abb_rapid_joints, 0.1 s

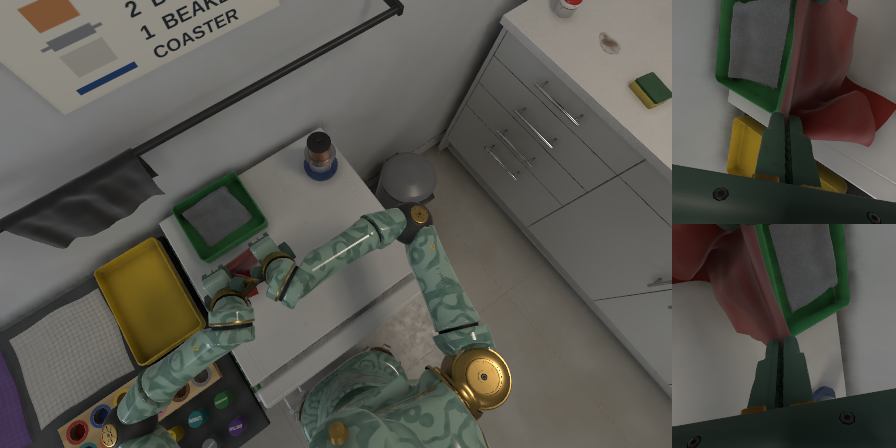R joints 99 23 -75 114 91 -121 33, 569 -51 993, 66 4 -75, 75 0 66, 2. L joints 91 22 -67 115 91 -130 33, 565 52 991, 66 -5 -75, -75 0 -66, 2. Torso joints 218. Base. Camera 307 -72 1795, 25 -18 -95, -58 -82 0
T_ROB_R: MoveAbsJ [99.2,23.1,-75.1,113.7,91.0,-121.3,32.9], vmax, fine, tool0;
T_ROB_R: g_MoveTo 2.3;
T_ROB_L: MoveAbsJ [91.2,21.7,-66.7,115.2,91.1,-130.0,32.7], vmax, fine, tool0;
T_ROB_L: g_MoveTo 2.2;
Set_torso [218.4];
Set_base [0.0,0.0,0.0];

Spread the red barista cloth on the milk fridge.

T_ROB_R: MoveAbsJ [99.1,23.2,-75.1,113.8,91.0,-121.3,33.0], vmax, fine, tool0;
T_ROB_R: g_MoveTo 0.0;
T_ROB_L: MoveAbsJ [91.3,21.6,-66.8,115.1,91.2,-130.0,32.8], vmax, fine, tool0;
T_ROB_L: g_MoveTo 4.0;
Set_base [0.0,0.1,0.0];
